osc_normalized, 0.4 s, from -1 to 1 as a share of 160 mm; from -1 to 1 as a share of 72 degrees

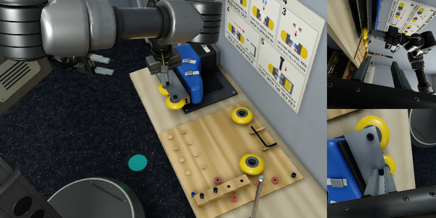R 472 -247 828, 0 0 -100, -77 64 0, 12. L 409 -40 882, 13 -99 0, -1 0 100, 46. Camera -185 -747 1605, 52 43 -74, 51 -85 -13

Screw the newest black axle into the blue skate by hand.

[-0.003, 0.001, -0.001, 0.002, 0.002, -0.699, 0.86, 0.000, 0.000, 0.000, 0.000, 0.000, 0.000, 0.17]
